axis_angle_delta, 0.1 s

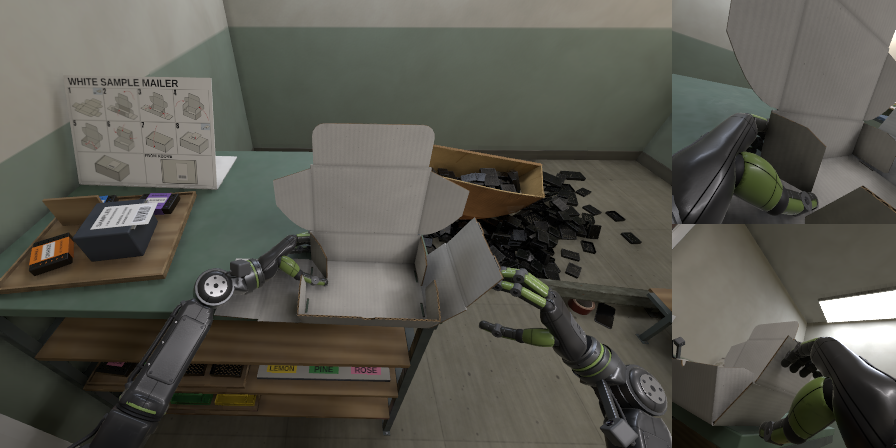R 392 -255 917, 47 84 -27, 34 11 93, 74, tips 15 2 124, 21 91 126, 4 91 125, -13 91 121, -28 93 108. L 522 39 869, 5 -89 -45, -94 11 -32, 79, tips 27 -2 125, 21 -98 126, 4 -95 125, -12 -91 122, -25 -92 108. Base. Head 1 42. Camera 103 1 1358, 74 2 -67, 2 -100 0

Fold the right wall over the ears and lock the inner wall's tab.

right position: -0.6 2.0 1.5; rotation: 0.55 0.81 0.20 8.2; gripper: 7.5; thumb: 0.0 0.0 0.0; index: 0.0 0.2 0.0; middle: 0.0 0.0 0.0; little: 0.0 0.0 0.0
left position: -0.2 -0.2 -0.9; rotation: 0.88 -0.05 -0.47 0.6; gripper: 8.4; thumb: -1.2 0.6 -0.1; index: 0.0 0.2 0.0; middle: 0.0 0.0 0.0; ring: 0.0 -0.1 0.0; little: -0.2 -0.1 0.0
base: 0.0 0.0 0.0
